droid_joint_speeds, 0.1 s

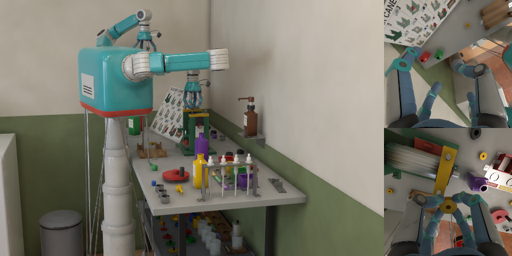R joints 86 45 -79 117 91 -83 -137, 364 -115 245, 0 -1 -100, -70 -72 1, 22, tips 0 -17 122, 18 0 123, 0 19 122, -18 0 122. L joints 80 89 -37 119 -57 114 -31, 310 348 478, -1 0 -100, -1 -100 0, 38, tips 0 25 123, 63 0 123, 0 -27 123, -63 0 123. Torso joints 591. Base. Camera -792 -2230 646, 47 86 -21, 88 -48 0

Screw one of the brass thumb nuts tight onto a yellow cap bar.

[-0.02, -0.07, 0.01, -0.06, -0.05, 0.02, -0.37, 0.94, 0.000, 0.000, 0.000, 0.000, 0.000, 0.000, 0.000, 0.000, 0.000, 0.000, 0.000, 0.000, 0.01, -0.01, 0.00, 0.01, 0.01, 0.00, 0.02, 0.70, 0.000, 0.000, 0.000, 0.000, 0.000, 0.000, 0.000, 0.000, 0.000, 0.000, 0.000, 0.000, 0.000, 0.000, 0.000, 0.00]
